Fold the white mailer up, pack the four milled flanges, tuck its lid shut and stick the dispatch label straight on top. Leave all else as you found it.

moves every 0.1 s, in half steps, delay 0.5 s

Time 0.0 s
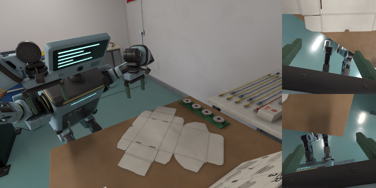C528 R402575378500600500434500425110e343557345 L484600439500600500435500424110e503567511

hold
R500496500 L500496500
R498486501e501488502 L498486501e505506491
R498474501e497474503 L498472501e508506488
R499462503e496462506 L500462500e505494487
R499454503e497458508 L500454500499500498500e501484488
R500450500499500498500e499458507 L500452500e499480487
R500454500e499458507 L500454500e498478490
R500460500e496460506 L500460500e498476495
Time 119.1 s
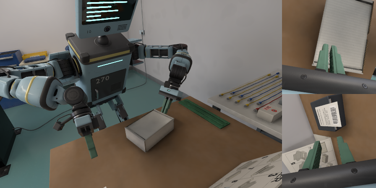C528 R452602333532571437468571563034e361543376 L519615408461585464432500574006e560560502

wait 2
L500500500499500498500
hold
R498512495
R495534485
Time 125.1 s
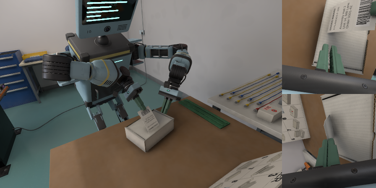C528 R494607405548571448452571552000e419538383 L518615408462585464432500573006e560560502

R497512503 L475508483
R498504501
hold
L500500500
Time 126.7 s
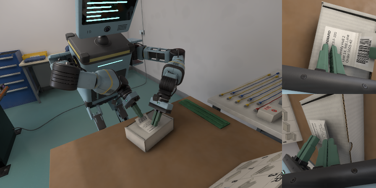C528 R490621410548571448452571552000e423546384 L504625396461585464432500573006e552565488

R500498500503500501500
R492496508507500506500
R484494518515498513500
R480492520519498518500
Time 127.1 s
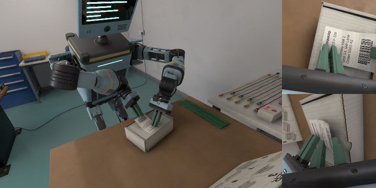C528 R490621410548571448452571552016e423546383 L504625396461584463432501573006e553566488

R482488514519500518484
R498484495514500511500
R513488475507500506500
R519512470504500505500
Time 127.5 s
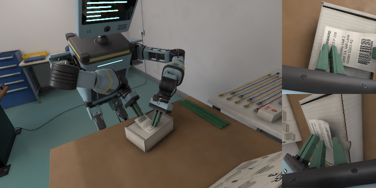C528 R489620410547572449452570553016e422546383 L504625396461584463432501573006e553566488

R523538472
R516556482503500501500e511528500
R508556492e514532502
R501536497500500500500
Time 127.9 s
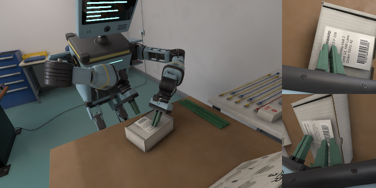C528 R486617413538583459443556561000e418543382 L504625396461584463432501573006e553566488

R501512497
R501496497
R505480491
R523478468
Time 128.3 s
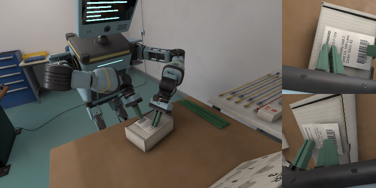C528 R490624408536585461442553562000e418546381 L504625396461584463432501573006e553566488

R536492449
R528516459
R512530482e504514500
R503524497
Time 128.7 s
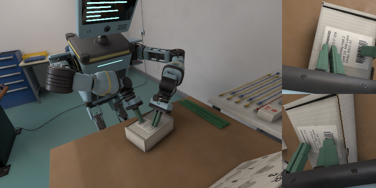C528 R490626408536585461442553562000e419548381 L504625396461584462432501573006e553566488

hold
hold
R496490500507500506500 L502492505507500497500
R489462500511500510540 L508462514510500493540
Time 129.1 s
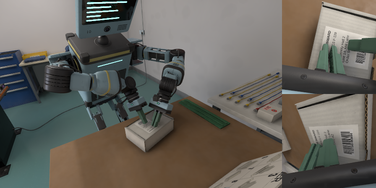C528 R495625401536585461442553562000e418548381 L504625396461584463432501573006e553566488

R476430500511500510540 L526428528509500491540
R459414501512500512540 L542414549508500492540e524442540
R444414496512500512540e438442493 L555422565508500492540e530446559
R438424493512500512540e431450491 L560436572509502491540e530458563
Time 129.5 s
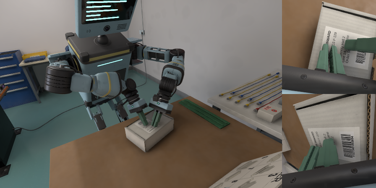C528 R495626400537584461443554562000e418548381 L504625396462584462432502573006e552566488

R442438493512500512540e438466493 L554450563509502491536e522468556
R452452495512500512532e450476496 L544460550508500492500e512474543
R465464496511500510500 L533472536508500492500e507478525
R477476497511500510500 L523482527508500494500e504480514
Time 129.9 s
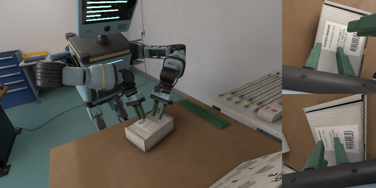C528 R491616400531589467439546565021e412540380 L508615401466588468432500573032e555557492

R488488497508500508500 L510490513505500496500e498486505
L504498505e499498503
hold
R500502500
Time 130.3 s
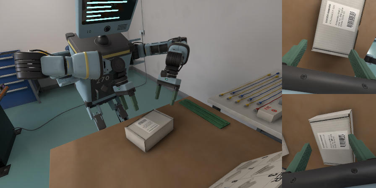C528 R479601399524594475436534569079e399532378 L520602415471592473432501573089e560549504

hold
hold
hold
hold
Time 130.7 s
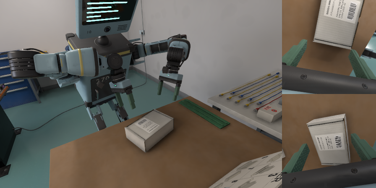C528 R475596398518597481434526570089e396531378 L524598419475594476432501573090e560546506

hold
hold
hold
hold
